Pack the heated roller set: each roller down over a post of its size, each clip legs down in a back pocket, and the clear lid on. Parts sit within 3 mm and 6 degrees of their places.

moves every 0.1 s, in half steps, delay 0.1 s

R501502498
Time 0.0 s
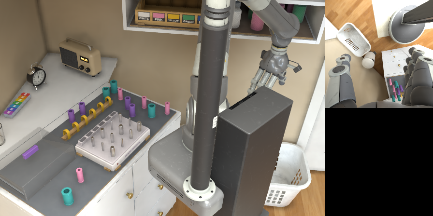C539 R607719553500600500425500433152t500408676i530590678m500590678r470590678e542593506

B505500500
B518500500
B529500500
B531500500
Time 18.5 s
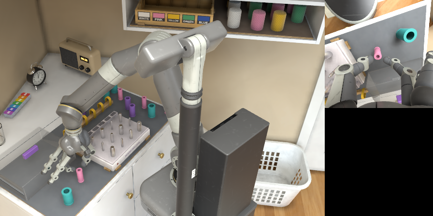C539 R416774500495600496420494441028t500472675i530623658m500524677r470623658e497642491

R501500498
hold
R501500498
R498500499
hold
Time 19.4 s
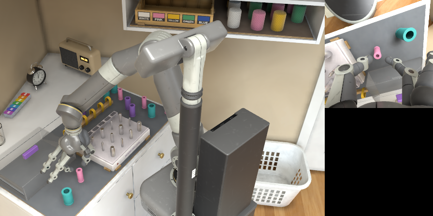C539 R415774500495600496420494441034t500470676i530624657m500528678r470624657e497642491

R504526498t500505500m500490500
R504530498t500505500
R504524498t500505500m500496500
R502516497t500501500
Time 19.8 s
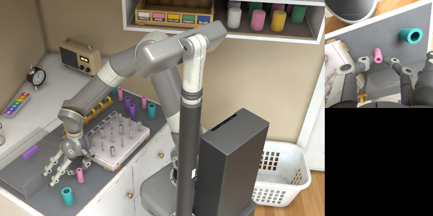C539 R416780500495600496420494441022t500475676i530624657m500520678r470624657e494643494

Rt500504499i500498502m500494498r500499501
R501502498t500507497i500494505m500487495r500497503
R503488500t500510496i500493506m500484494r500493505
R503472502i500492506r500492506
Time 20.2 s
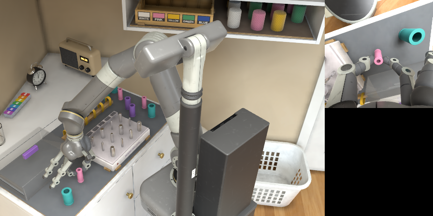C539 R416780500495600496420494441019t500477675i530620661m500519677r470621659e494643493

R512456514t500510497i500492506m500485495r500492506
R521444528i500492506r500492505
R534434548i500492505r500492505
R542432564i500492505r500493505
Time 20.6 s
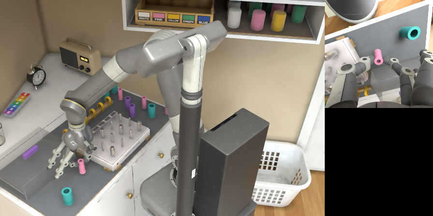C539 R420768507495600497420494441018t500477675i530610668m500519677r470611666e504639488

R548436573i500492505r500495503
R550442577i500492505r500495504
R550454577i500492504r500494504
R546470569
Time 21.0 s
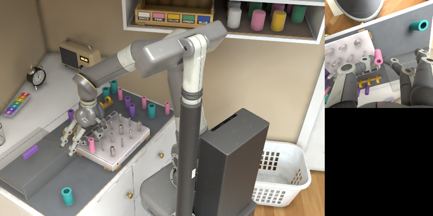C539 R431755524494600496420493440018t500477675i530601674m500519677r470605671e513637483

R536492552i500495502r500492504
R525508534i500496502r500492504
R514510515
R505504504
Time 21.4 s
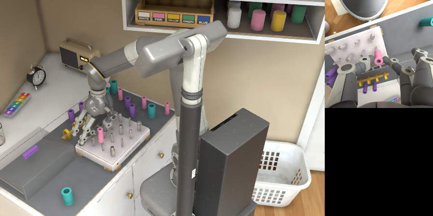C539 R436754532495600496420493441018t500477675i530595676m500519677r470597675e514637483

hold
hold
R502508497
R502518497
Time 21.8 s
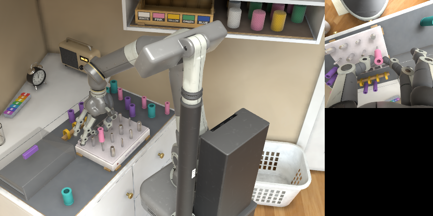C539 R436755532495600496420494441018t500477675i530594677m500519677r470595676e513637484

R502534497
R502546497
R501550498
R501546498t500507498m500488496
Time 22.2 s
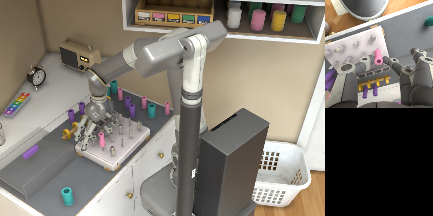C539 R436764532495600496420494441018t500477675i530594677m500519677r470595676e510638489

R504532498t500502499m500496499
R504520498t500499500m500501500
Rt500498500m500502500
R501504498t500497500m500503500
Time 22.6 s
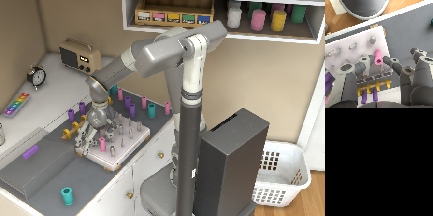C539 R436769532495600496420494441022t500475676i530594677m500521678r470595676e509639492

Rt500496500m500504500
R501498498m500503500
R501480498t500499500i500511494m500503500r500511494
R500462493t500499500i500517491m500502500r500517491
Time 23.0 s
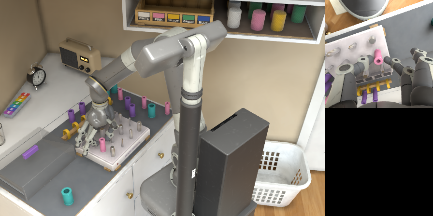C539 R436768532495600496420494441029t500472676i530596676m500524678r470597675e509639491

R487456468i500517490m500502500r500517490
R472462437t500496500i500516489m500505500r500515490
R458480409t500492500i500514489m500509500r500513490
R450498393i500511492r500510492
